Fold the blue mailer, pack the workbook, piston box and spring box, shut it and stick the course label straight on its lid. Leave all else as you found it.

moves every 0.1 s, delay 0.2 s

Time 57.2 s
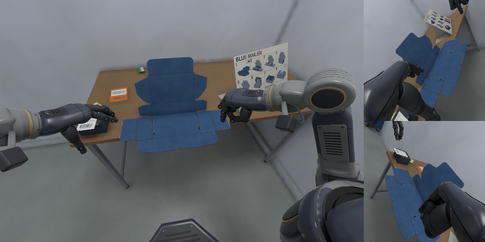C548 R535581326480597515423475558000t521544581i517548625m506544574r490540566l478539560e608599281 L441581311515597521443526422096t516512623i521394624m504393625r488393621l471395602e381592239 E492548

hold
hold
hold
hold
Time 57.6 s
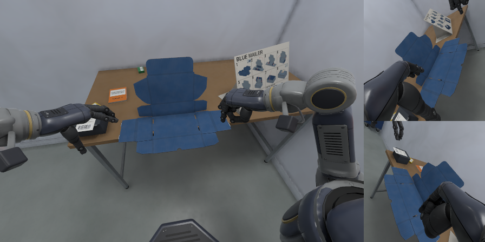C548 R535581325480597515423475558000t521544581i517548625m506544574r490540566l478539560e608599280 L441581310515597521443526422096t516512623i521394624m504393625r488393621l471395602e381592239 E492548

hold
hold
R500500498 L500500498
R500504498e500505500 L500504498e500505500
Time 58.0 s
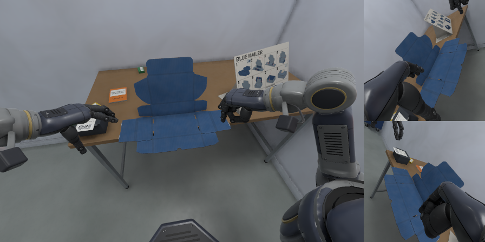C548 R535581325480597515423475558000t521544581i517548625m506544574r490540566l478539560e608599280 L441581310515597521443526422096t516512623i521394624m504393625r488393621l471395602e381592238 E492548

R500511499e500512501 L500511499e500512501
R500518500e500519500 L500518500e500518501
R501524500e499524498 L500523500e501523499
R501526499e498526497 L500526499e502526498
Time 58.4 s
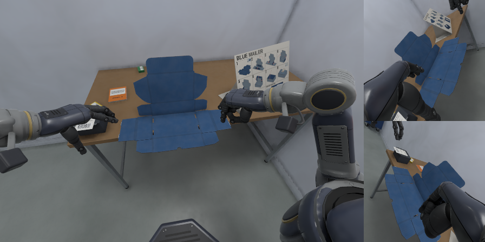C548 R535582325480597515423475558000t521544581i517548625m506544574r490540566l478539560e608600280 L441582310515597521443526422096t516512623i521394624m504393625r488393621l471395602e381594239 E492548

R500522498e499523499 L501523498e501523499
R500519498e500519501 L501519499e500520501
R500520499e500520500 L500520499e500520501
R500520499e500520501 L500519499e500520501
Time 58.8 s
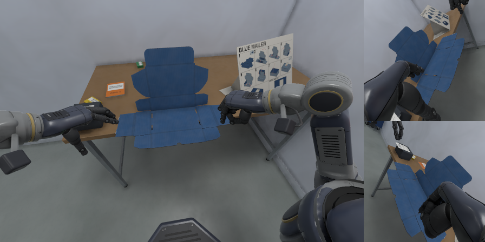C548 R535583325480597515423475558000t521544581i517548625m506544574r490540566l478539560e607602279 L441583310515597521443526422096t516512623i521394624m504393625r488393621l471395602e382595238 E492548

R500519499e500519501 L500519499e499519501
R500520499e500520501 L500520499e500520500
R500520499e500521500 L500521499e500521500
R500517499e501517502 L500517499e499518502
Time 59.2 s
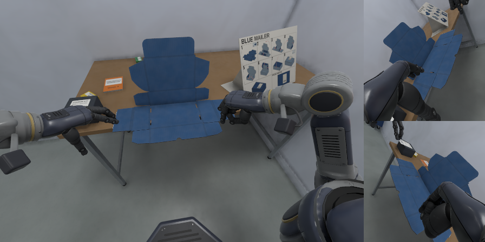C548 R535583325480597515423475558000t521544581i517548625m506544574r490540566l478539560e607600279 L441583310515597521443526422096t516512623i521394624m504393625r488393621l471395602e382594238 E492548

R500510499e502511505 L500510499e497511504
hold
hold
hold
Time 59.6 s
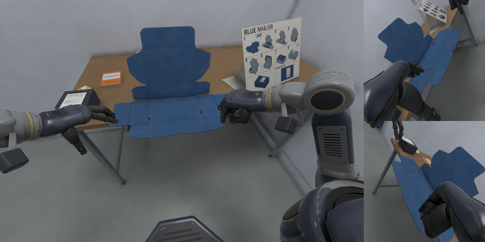C548 R535581325480597515422475558000t521544581i517548625m506544574r490540566l478539560e608598280 L441581310515597521443526422096t516512623i521394624m504393625r488393621l471395602e381592239 E492548

hold
hold
R487500516499496497500 L511502504504500497500t499495501i500505501m500507500r500507500l501504502
R473499533498491495500 L521503508508500494500t499489501i500512501m500513500r500513500l501509505
